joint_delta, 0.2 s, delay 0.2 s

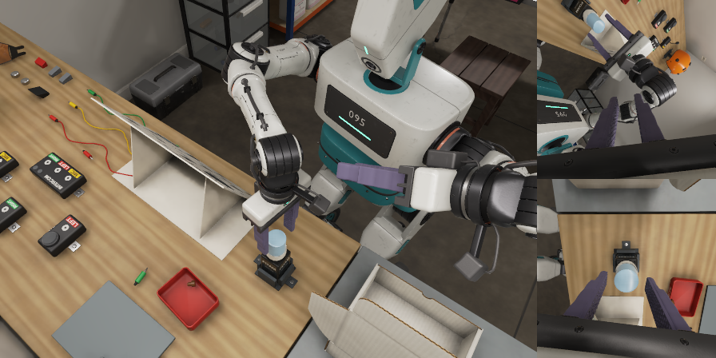R joints 117 -7 -92 57 116 -100 -28, 460 79 178, 0 0 -100, 100 7 0, 65. L joints 146 57 -104 80 -19 86 -78, 397 177 439, 9 -84 -53, 84 -23 50, 28. Torso joints 216. Base. Camera 733 377 919, -39 -45 -80, -76 65 0

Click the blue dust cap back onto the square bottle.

R561553537565544454537500 L499502500503499499499500 T501 B500500500
